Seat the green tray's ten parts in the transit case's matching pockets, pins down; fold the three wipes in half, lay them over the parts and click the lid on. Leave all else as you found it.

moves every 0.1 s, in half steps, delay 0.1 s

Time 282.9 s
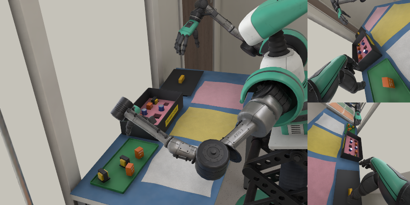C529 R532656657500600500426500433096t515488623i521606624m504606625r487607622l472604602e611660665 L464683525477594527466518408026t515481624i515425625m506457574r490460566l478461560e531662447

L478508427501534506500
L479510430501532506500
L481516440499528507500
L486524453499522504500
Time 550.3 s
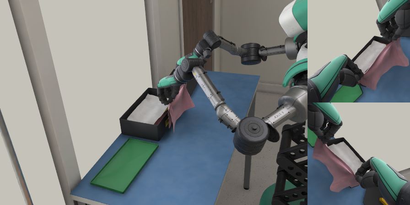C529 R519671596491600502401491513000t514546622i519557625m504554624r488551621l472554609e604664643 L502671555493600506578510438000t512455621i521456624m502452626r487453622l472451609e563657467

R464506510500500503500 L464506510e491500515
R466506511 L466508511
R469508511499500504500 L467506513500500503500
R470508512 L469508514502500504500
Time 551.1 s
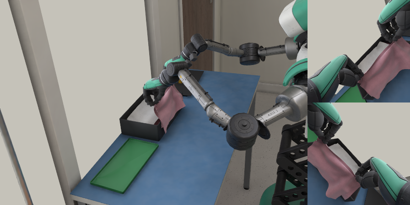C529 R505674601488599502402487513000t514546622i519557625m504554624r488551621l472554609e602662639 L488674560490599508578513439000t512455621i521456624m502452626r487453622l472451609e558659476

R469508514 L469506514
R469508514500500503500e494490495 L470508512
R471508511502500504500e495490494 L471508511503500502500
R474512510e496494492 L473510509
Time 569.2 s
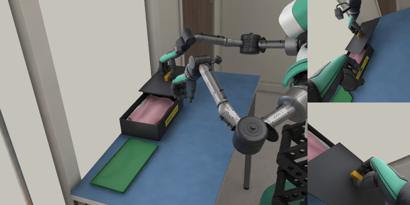C529 R503678631500600500406500535012t515534624i520562625m504561625r488560621l472559609e604653648 L521672561500600500553500415023t515472625i521435625m504434626r488434621l472432609e562657468

B500524500
B500536500
B500546500
B500554500
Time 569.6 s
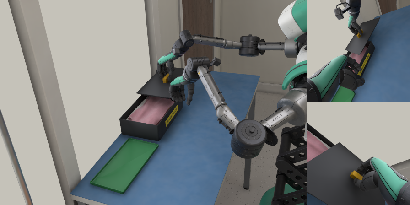C529 R500678623500600500406500535012t515534624i520562625m504561625r488560621l472559609e601653640 L518672553500600500553500415023t515472625i521435625m504434626r488434621l472432609e559657460

B500558500
B500558500
B500555500
B500549500
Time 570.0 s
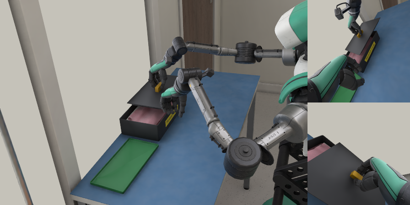C529 R490678601500600500406500535012t515534624i520562625m504561625r488560621l472559609e592653618 L509673531500600500553500416023t515472625i521435625m504434626r488434621l472432609e550657439

B500540500
B500528500
B500515500
hold
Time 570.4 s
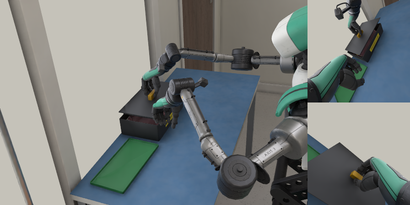C529 R484678585500600500406500535012t515534624i520562625m504561625r488560621l472559609e585653603 L502673515500600500553500416023t515472625i521435625m504434626r488434621l472432609e543657423

hold
hold
hold
hold
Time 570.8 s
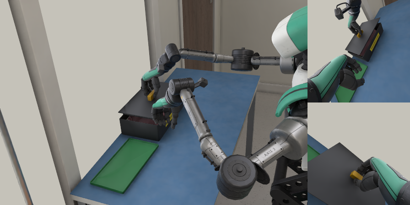C529 R484678585500600500406500535012t515534624i520562625m504561625r488560621l472559609e585653602 L502672515500600500553500415023t515472625i521435625m504434626r488434621l472432609e543658422

hold
hold
hold
hold
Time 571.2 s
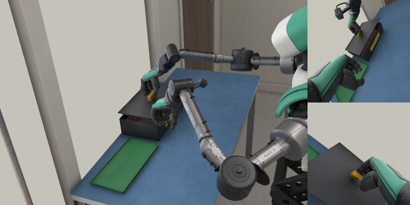C529 R483678585500600500406500535012t515534624i520562625m504561625r488560621l472559609e585653601 L502672515500600500553500416023t515472625i521435625m504434626r488434621l472432609e543657422

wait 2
R500500500t497526489r500496498
R500506500
R500510500499498502500
R500512500
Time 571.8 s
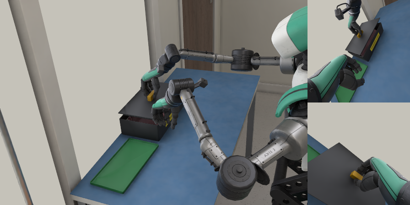C529 R483679585500600500406500535012t514534624i520561625m504561625r488560621l472559609e585653601 L502672515500600500553500415023t515472625i521435625m504434626r488434621l472432609e543657422

R500512500499498502500
R500512500499498502500
R502510501499498502500
R502506501
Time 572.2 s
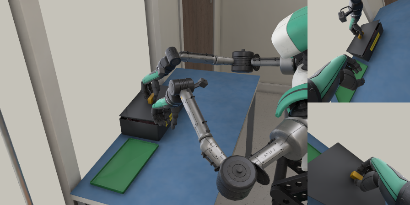C529 R483682585499600499406499534012t514534624i520561625m504561625r488561621l472559609e586655602 L502672515500600500553500415023t515472625i521435625m504434626r488434621l472432609e543657422

R500502500
hold
hold
hold
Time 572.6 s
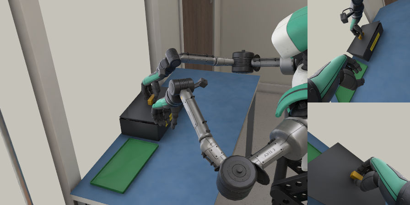C529 R483684585499600499406499533012t514534624i520561625m504561625r488561621l472559609e586656602 L502672515500600500553500415023t515472625i521435625m504434626r488434621l472432609e543657422

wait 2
Rt500527489i501484494m501492496r500496499
R502498501500502500500
R502500501
R502500501500504500500
hold
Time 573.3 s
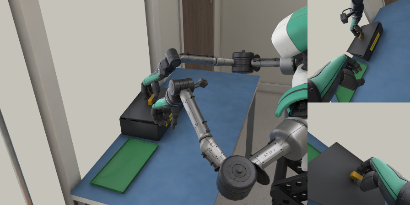C529 R483684585499600499406499534012t514533624i522561625m504561625r487561622l472559609e586656602 L502672515500600500553500415023t515472625i521435625m504434626r488434621l472432609e543657422

R501498498499502502500
hold
R502500501500502500500
R502498501
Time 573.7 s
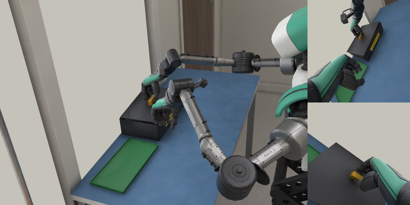C529 R483684585498600498407499536012t514533624i522560625m504561625r487561622l472559609e586657602 L502672515500600500553500415023t515472625i521435625m504434626r488434621l472432609e543657422

hold
hold
Rt501527489i498486495r501494498
hold
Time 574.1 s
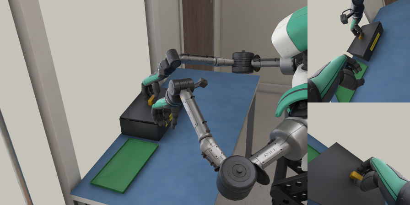C529 R483684585499600498407499537012t514533624i522560625m504561625r487561622l472559609e586657602 L502672515500600500553500415023t515472625i521435625m504434626r488434621l472432609e543657422

hold
Ri499485494m500493497
hold
R500498500498502499500
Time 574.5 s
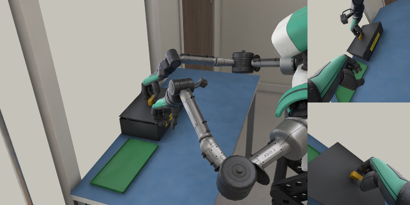C529 R483684585498600498407499536012t515534624i521561625m504561625r488560621l472559609e586657602 L502672515500600500553500415023t515472625i521435625m504434626r488434621l472432609e543657422

hold
R500496497500502500500
R501494498500504500500
hold
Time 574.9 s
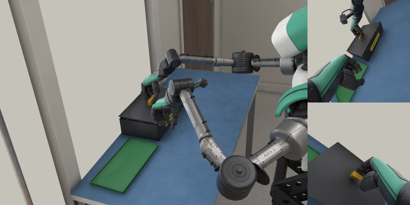C529 R483684585499600498407500538012t515533624i520561625m504561625r488560621l472559609e586656602 L502673515500600500553500415023t515472625i521435625m504434626r488434621l472432609e543657422

R500496500
R498498499501502498500
hold
R501496498
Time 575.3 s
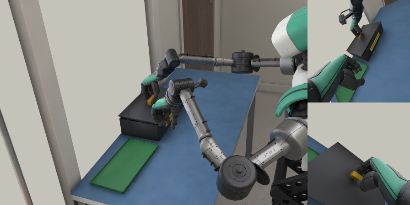C529 R483684585500600498408501540012t515533624i520561625m504561625r488560621l472559609e585656601 L502672515500600500553500415023t515472625i521435625m504434626r488434621l472432609e543657422

hold
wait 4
R502498501500498500500
hold
R500498500500498500500
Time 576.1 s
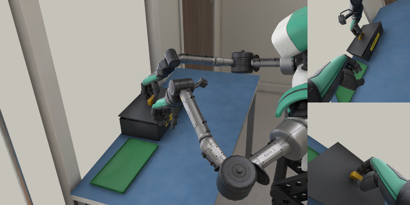C529 R483684585500600498408501539012t515533624i520561625m504561625r488560621l472559609e585656601 L502672515500600500553500415023t515472625i521435625m504434626r488434621l472432609e543657422

R501498498500498500500
R501498498
R503500500500498500500
hold
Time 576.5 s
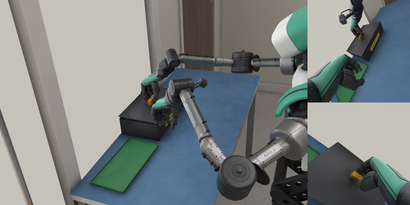C529 R483684585500600498408501538012t514533624i520561625m504561625r488560621l472559609e585656601 L502673515500600500553500415023t515472625i521435625m504434626r488434621l472432609e543657422

R500502500t502527488
hold
R501502498
R501502498
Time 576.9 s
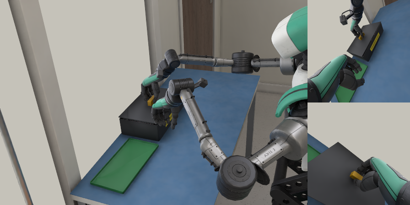C529 R483685585500600498407501538012t515534624i520561625m504561625r488560621l472559609e585656601 L502672515500600500553500415023t515472625i521435625m504434626r488434621l472432609e543657422

hold
R502502501
R501496498
hold
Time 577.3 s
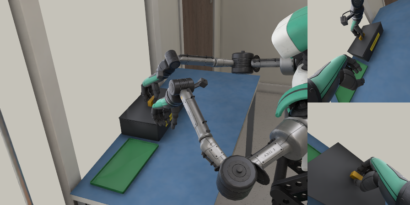C529 R483686585500600498407501537012t515534624i520561625m504561625r488560621l472559609e585657601 L502672515500600500553500415023t515472625i521435625m504434626r488434621l472432609e543657422

hold
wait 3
R501498498
R501502498
R501508498
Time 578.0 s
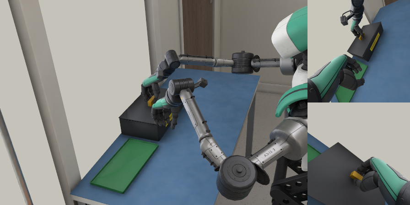C529 R483685585500600498407501537012t515534624i520561625m504561625r488560621l472559609e585657601 L502672515500600500553500415023t515472625i521435625m504434626r488434621l472432609e543657422

R501512498
R501516498
R501520498
R501522498
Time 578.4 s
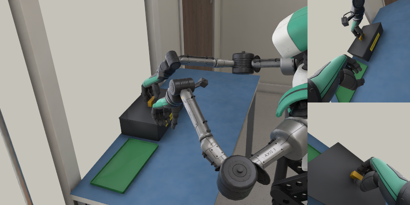C529 R483686585499600498407500537012t515534624i520561625m504561624r488560621l472559609e586657601 L502672515500600500553500415023t515472625i521435625m504434626r488434621l472432609e543657422

R500524500
R500526500
R501528498
Rt504529488r500497499
R501528498
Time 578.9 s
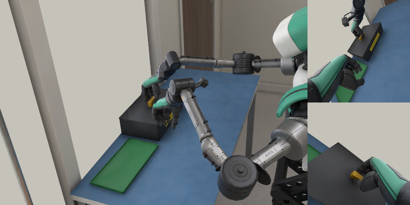C529 R483686585498600498407499537012t515534624i520561625m504561624r488560621l472559609e586658601 L502672515500600500553500415023t515472625i521435625m504434626r488434621l472432609e543657422

hold
R500528497
hold
hold
R500530497
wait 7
R498514499500500497500
R498522499498500496500
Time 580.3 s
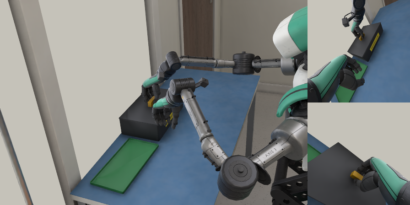C529 R483686585498600499407499537012t515534624i520561625m504561624r487560621l472559609e586658602 L503672515500600500553500415023t515472625i521435625m504434626r488434621l472432609e543658422

R500524497
R501522498
R501520498
R500518500
R500516500
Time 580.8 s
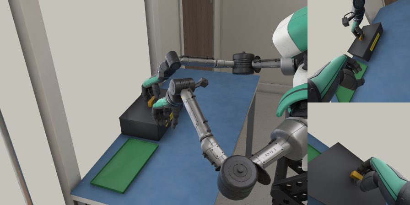C529 R483686585499600498407500537012t515534624i520561625m504561624r487560621l472559609e586658602 L502672515500600500553500416023t515472625i521435625m504434626r488434621l472432609e543657422

hold
R501514498
hold
hold
R500512500
R500510500
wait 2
R501506498
R501504498
hold
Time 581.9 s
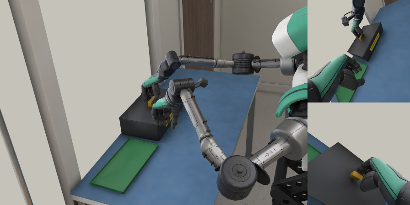C529 R483686585500600498407500537012t515534624i520562625m504561624r487561621l472559609e586658602 L502672515500600500553500415023t515472625i521435625m504434626r488434621l472432609e543657422

hold
R500502500
R500498500
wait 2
R501496498
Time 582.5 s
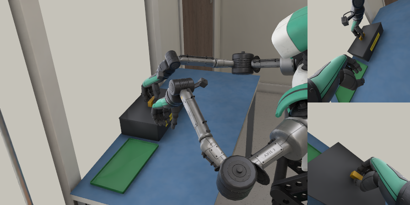C529 R483686585500600498407501537012t515534624i520562625m504561625r487561621l472559609e586657601 L502672515500600500553500415023t515472625i521435625m504434626r488434621l472432609e543657422

hold
hold
R501494498
R501492498
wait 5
R501496498t501515495i500492498m500496499r500498499
R501498498t500501500i500499500m500499500r500499500
R501500498t500499500i500501500m500501500r500501500l500501500
R501502498t500499500i500502500m500502500r500502500l500502500
Rt500499499m500502499r500503500l500503500
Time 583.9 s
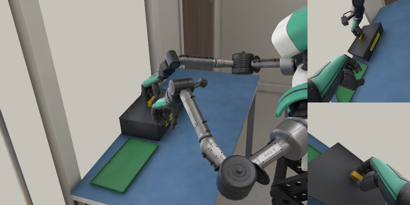C529 R483686585500600498407501537015t515532625i520563626m504562625r487561622l472559609e586657601 L502672515500600500553500415023t515472625i521435625m504434626r488434621l472432609e543657422

Rt500498500i500503500m500503500r500503500l500504500
Rt500491500i500508500m500508500r500508500l500511500
Rt500486501i500513500m500513501r501510500l500513500
Rt500488500i500510500m500510500r501510500l500512500
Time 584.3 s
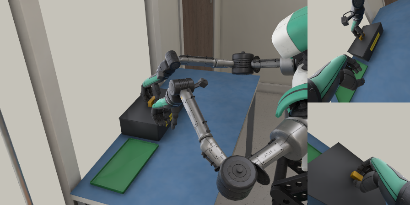C529 R483686585500600498407501537023t515529624i520567625m504567625r487566622l472565610e585658601 L502672515500600500553500416023t515472625i521435625m504434626r488434621l472432609e543657422

Rr500507500l500509500
Rr500504500
hold
hold
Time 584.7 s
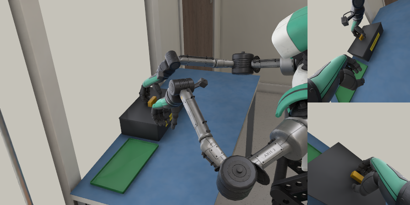C529 R483686585500600498407501537044t515518624i521577626m504577625r488577622l472579610e586658601 L502672515500600500553500416023t515472625i521435625m504434626r488434621l472432609e543657422

hold
R500496500
R502488501
R502476501502500501500
R502466501
R503458502503500500500
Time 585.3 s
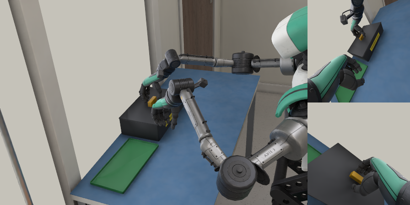C529 R483684585500600498407501537044t515517624i521577626m504577625r488577622l472579610e585657601 L502672515500600500553500415023t515472625i521435625m504434626r488434621l472432609e543657422

R506456502503500500500
R519460508503498500500
R535466514
R554474525500494500500
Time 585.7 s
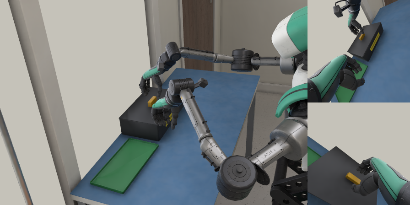C529 R485676586500600500407500537044t515517624i521577626m504577625r488577622l472579610e585653602 L502672515500600500553500416023t515472625i521435625m504434626r488434621l472432609e543657422

R571482530500492500500e552510561
R581488536500490500500
R586488536501490498500
R589490536500490497500
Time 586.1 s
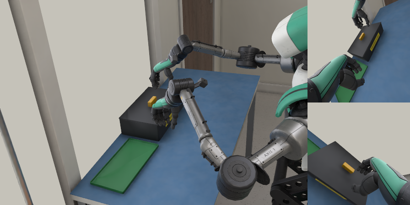C529 R498671591499600500405499532044t515517624i521577626m504577625r488577622l472579610e595655614 L502672515500600500553500415023t515472625i521435625m504434626r488434621l472432609e543657422

R587490535500490497500
R587492535500490497500
R586490536498490499500
R581490536498490499500
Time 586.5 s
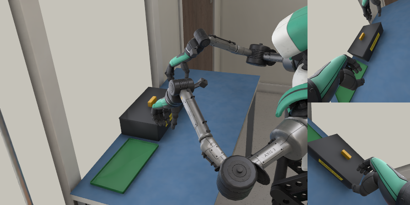C529 R516670598499600501403499526044t515517624i521577626m504577625r488577622l472579610e610658625 L502673515500600500553500415023t515472625i521435625m504434626r488434621l472432609e543657422

R572492531500492497500
R552494521500494497500e551490522
R531496512
R513498505500498500500
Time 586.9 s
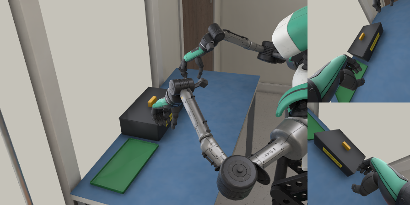C529 R530668605499600500402499520044t515517624i521577626m504577625r488577622l472579610e624658631 L502672515500600500553500415023t515472625i521435625m504434626r488434621l472432609e543657422

R504498501500498500500
hold
R500500500
hold
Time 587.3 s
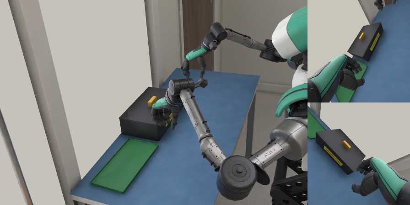C529 R532667605499600500402499519044t515517624i521577626m504577625r488577622l472579610e626657632 L502672515500600500553500416023t515472625i521435625m504434626r488434621l472432609e543657422

hold
hold
hold
hold
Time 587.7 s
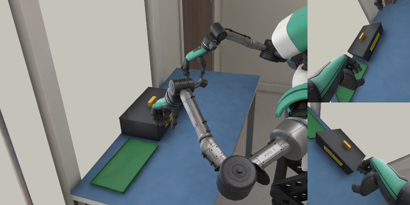C529 R532668605499600500402499519044t515517624i521577626m504577625r488577622l472579610e626657632 L502672515500600500553500415023t515472625i521435625m504434626r488434621l472432609e543657422

hold
hold
hold
hold
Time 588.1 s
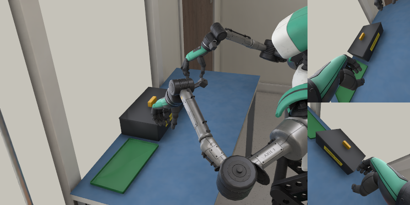C529 R532668605500600500402499519044t515517624i521577626m504577625r488577622l472579610e626657632 L502672515500600500553500415023t515472625i521435625m504434626r488434621l472432609e543657422

done
